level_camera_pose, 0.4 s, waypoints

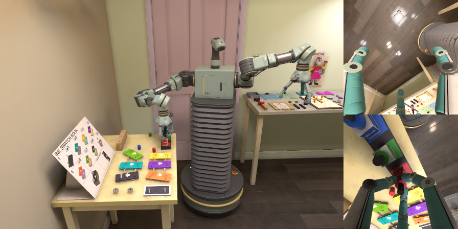R -70 701 1288, 0 100 0, 49 0 -87, 19, tips 0 -17 145, 17 1 144, -10 15 145. L 674 441 1217, 0 100 0, -97 0 25, 142, tips 0 82 147, 71 -41 147, -71 -41 147. Base. Camera 777, -1 39 92, 100 4 0
R483675572500600500549500413019t500500500i500500500m500500500 L669610554500600500403500525142t500500500i500500500m500500500 B500500500

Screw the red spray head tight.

R482675572500600500545500410019t500498500i501501500m498501500
